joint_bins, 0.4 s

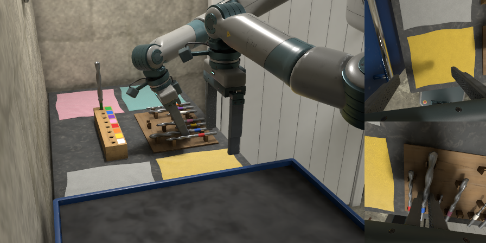R joints 61 2 -75 50 71 -101 33, 605 -19 830, -38 -9 -92, 25 -97 -1, 14. L joints 54 47 -60 115 69 -101 74, 531 263 954, 0 0 -100, 25 -97 0, 128. Torso joints 816. Camera 656 1120 1378, -4 -91 -41, -100 4 -1

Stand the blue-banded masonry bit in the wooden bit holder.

136 137 127 150 136 123 141 0 128 128 128 128 128 128 128 255 128
